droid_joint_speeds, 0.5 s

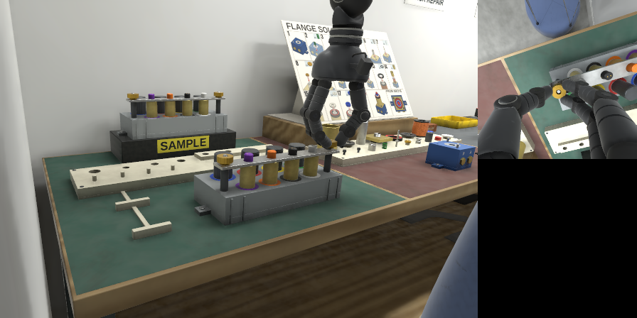R joints 126 36 -115 137 -67 17 118, 530 -132 123, 0 2 -100, 35 94 2, 15, tips 0 -20 176, 15 18 177, -15 17 178. Torso joints 605. Base. Camera 55 386 268, 81 -51 -28, -52 -85 4

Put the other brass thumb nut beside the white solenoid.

[-0.02, -0.02, 0.03, 0.01, -0.03, -0.02, 1.52, 1.00, 0.000, 0.000, 0.000, 0.000, 0.000, 0.000, 0.000, 0.000, 0.000, 0.001, 0.000, 0.000, 0.000]
